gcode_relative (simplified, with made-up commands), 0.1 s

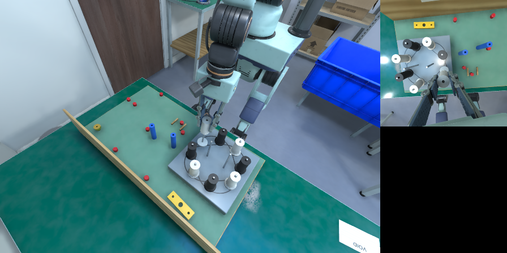R 451 81 160, 9 2 -100, 19 -98 -1, 29. Base. Camera 760 233 589, -49 -34 -80, -63 77 6

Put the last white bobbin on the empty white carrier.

G91 G1 X0.1 Y-0.2 Z-12.2 A0.0 B0.0 C0.0 S0.0
